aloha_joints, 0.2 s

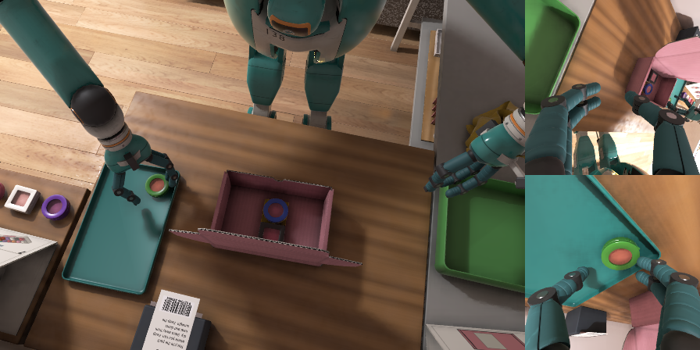R joints 88 84 -93 113 -98 39 99, 488 -273 33, 28 26 -92, -67 74 1, 67, tips 0 -43 145, 12 42 147, -12 42 147. L joints 33 60 11 118 -97 94 -32, 456 298 172, 31 -43 -85, 28 -81 52, 34, tips 0 26 146, 12 -25 146, -12 -24 147. Torso joints 442. Base. Camera 751 19 817, -39 -6 -92, -14 99 -1
[0.569, 1.046, 0.189, 2.056, -1.688, 1.648, -0.559, 0.27, 0.000, 0.026, 0.146, 0.012, -0.025, 0.146, -0.012, -0.024, 0.147, 1.540, 1.468, -1.629, 1.969, -1.705, 0.677, 1.731, 0.53, 0.000, -0.043, 0.145, 0.012, 0.042, 0.147, -0.012, 0.042, 0.147, 0.442, 0.000, 0.000, 0.000]

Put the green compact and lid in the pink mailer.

[0.570, 1.046, 0.189, 2.057, -1.688, 1.649, -0.558, 0.27, 0.000, 0.026, 0.146, 0.012, -0.024, 0.146, -0.012, -0.025, 0.146, 1.536, 1.467, -1.625, 1.935, -1.668, 0.675, 1.680, 0.53, 0.000, -0.043, 0.145, 0.012, 0.042, 0.147, -0.012, 0.042, 0.147, 0.442, 0.000, 0.000, 0.000]
